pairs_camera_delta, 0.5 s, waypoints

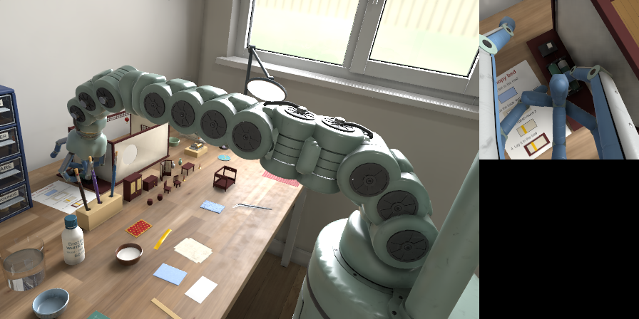R -443 43 937, -40 57 72, 84 55 3, 104, tips 0 -100 191, 9 -3 192, -21 -28 140, 23 -32 116, -23 -8 191. Camera 523, 13 -90 -42

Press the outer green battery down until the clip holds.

position x=-4 y=+16 z=+6 rotation rx=-0.3 ry=+0.0 rz=-0.3 grip=+1 thumb thumb_x=+0 thumb_y=+0 thumb_z=+0 index index_x=-9 index_y=+3 index_z=-1 middle middle_x=-1 middle_y=-1 middle_z=-1 ring ring_x=+0 ring_y=+0 ring_z=+1 little little_x=+0 little_y=+0 little_z=+0
